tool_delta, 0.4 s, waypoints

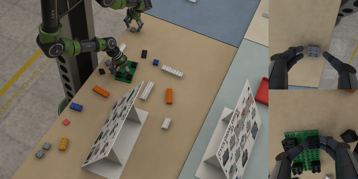R -57 1509 1184, -4 100 1, -96 -4 28, 25, tips 0 -20 143, 12 22 146, -12 22 146. L 23 1508 1560, 0 100 0, -90 0 43, 52, tips 0 35 145, 12 -34 147, -12 -34 147. Base. Camera 1536, 2 82 58, 100 -2 0

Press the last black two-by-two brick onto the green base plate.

R500501503500500500485t500529486i500475491m500474490 L500500507500500500500t500500500i500500500m500500500 B500500500
